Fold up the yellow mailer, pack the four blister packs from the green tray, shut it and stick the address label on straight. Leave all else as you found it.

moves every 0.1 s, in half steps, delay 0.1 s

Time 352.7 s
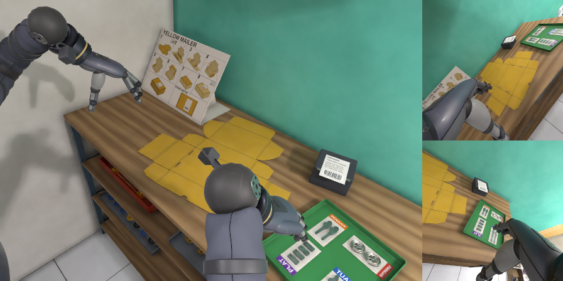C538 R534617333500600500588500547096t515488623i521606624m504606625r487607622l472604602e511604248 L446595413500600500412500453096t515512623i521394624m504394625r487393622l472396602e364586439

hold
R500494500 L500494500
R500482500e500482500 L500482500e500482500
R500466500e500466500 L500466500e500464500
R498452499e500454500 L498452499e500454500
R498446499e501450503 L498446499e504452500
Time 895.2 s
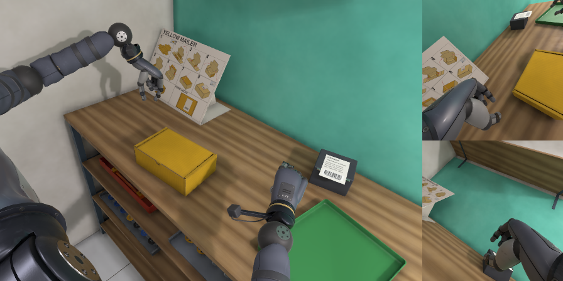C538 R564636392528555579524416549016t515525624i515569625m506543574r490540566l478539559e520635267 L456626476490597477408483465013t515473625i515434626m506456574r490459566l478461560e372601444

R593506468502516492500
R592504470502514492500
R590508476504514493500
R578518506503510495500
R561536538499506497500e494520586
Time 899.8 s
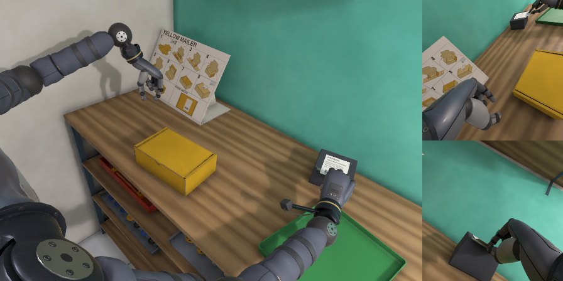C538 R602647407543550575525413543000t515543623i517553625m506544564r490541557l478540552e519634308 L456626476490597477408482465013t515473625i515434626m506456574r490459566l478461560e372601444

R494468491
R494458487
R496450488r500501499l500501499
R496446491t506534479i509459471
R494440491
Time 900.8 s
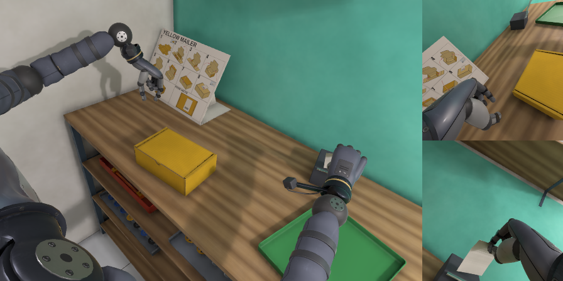C538 R597621402543550575525414544000t514545622i517552625m506545562r490542556l478542551e531625287 L456626476490597477408482465013t515473625i515434626m506456574r490459566l478461560e372601444

R395504525503504499500e480528487
R394502526501504498500
R396502523501504498500t507533480r499501500
R395502522503504499500
R395504522
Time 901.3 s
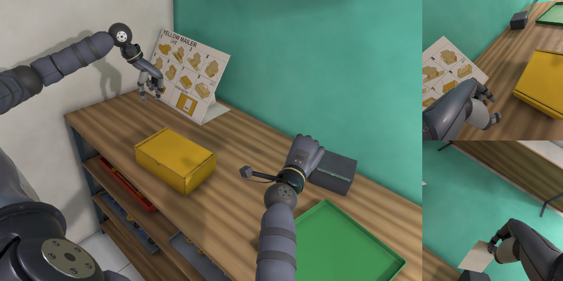C538 R570619407546549574526413541000t514545622i517552625m506545562r490542556l478542551e527630283 L456626476490597477408482465013t515473625i515434626m506456574r490459566l478461560e372601444

R395504525501502498500e470534522
R395502525502504497500e468534529
R395502525
R396502523503504499500
R396502523503504499500
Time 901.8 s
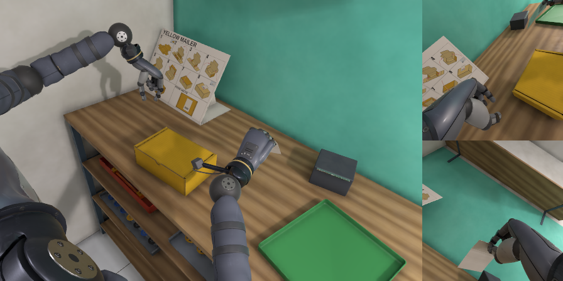C538 R542620413549547574526412539000t514545622i517552625m506545562r490543556l478542551e518640290 L456626476490597477408482465013t515473625i515434626m506456574r490459566l478461560e372601444

R395504522501504498500e450534542
R396502523501504498500e449528544
R396502523e441528546
R395502525503502499500e436526547
R395504525504504498500e434522546
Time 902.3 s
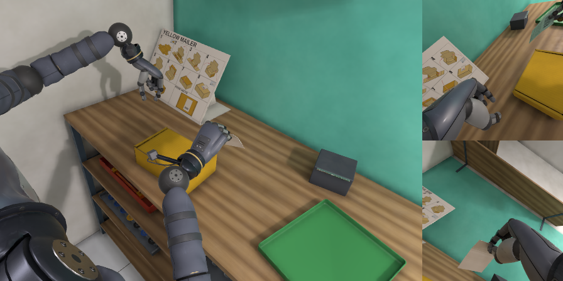C538 R513621419552545573526411537000t514545622i517552625m506545562r490543556l478542551e503649302 L456626476490597477408482465013t515473625i515434626m506456574r490459566l478461560e372601444

R396504523t508532480i510459470
R395502522501504498500
R403502520
R440500513
R481500505
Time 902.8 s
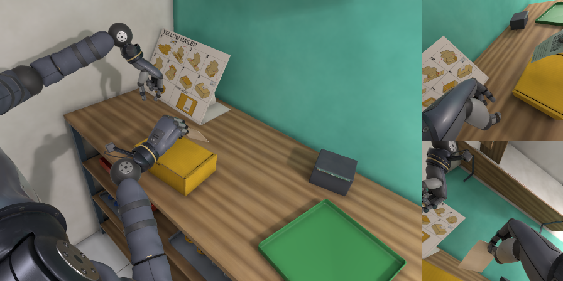C538 R484621426555543572526410534000t515545622i517552625m506545562r490543556l478542551e482654315 L456626476490597477408482465013t515473625i515434626m506456574r490459566l478461560e372601444

hold
hold
hold
hold
R500510504507508507500e504494512
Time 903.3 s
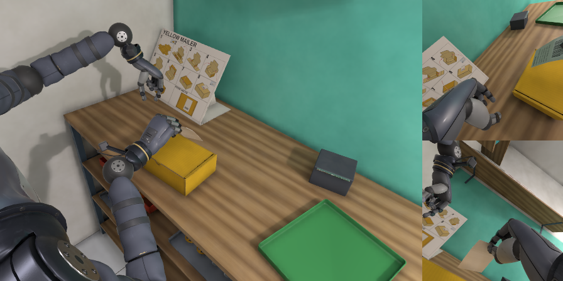C538 R483621426555543572526410534000t515545622i517552625m506545562r490543556l478542551e482654315 L456626476490597477408482465013t515473625i515434626m506456574r490459566l478461560e372601444

R502520508512514515500e502490523
R505524510513516517500e500490526
R504522509511514516500e499490525
R501514506507508511500e497492517
R502502501502504504500t508532481e499496506
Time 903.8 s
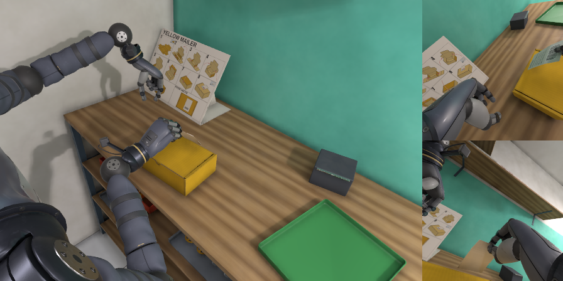C538 R484627428558543569540411522000t515545622i517552625m506545562r490543556l478542551e482652321 L456626476490597477408482465013t515473625i515434626m506456574r490459566l478461560e372601444

hold
hold
R498514499501500503500e512498500
R496530495e522494502
R495534490e526492500
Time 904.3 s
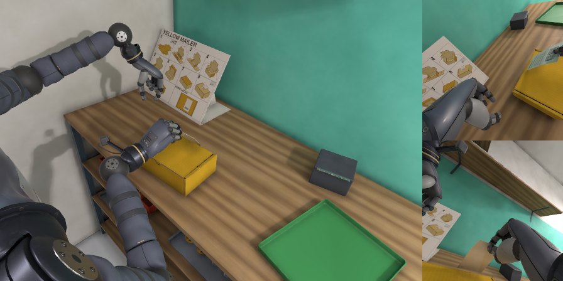C538 R484628428558543569542411520000t515545622i517552625m506545562r490543556l478542551e483651321 L456626476490597477408482465013t515473625i515434626m506456574r490459566l478461560e372601444

R494530487e522492499
R489530484e510498495
R487530483 L502500497
R488528485502500501500 L513504482
R490522489t509531481i511458469 L527508465499502502500
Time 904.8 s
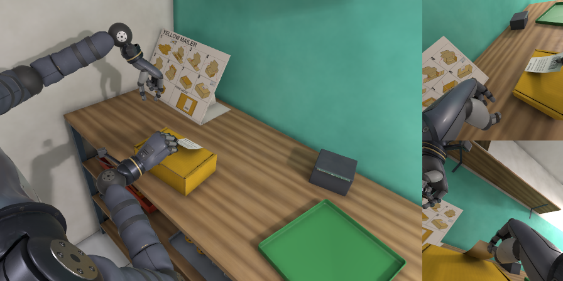C538 R481636425558543569542412520000t515545622i517552625m506545562r490543556l478542551e487651319 L456626476490597477408483465013t515473625i515434626m506456574r490459566l478461560e372601444

R494516491 L546514441500504504500
R497512493 L561518425499504506500
R499512494 L565520418499504506500
R498510496 L565518418499504506500
R498510496 L565518418499506506500
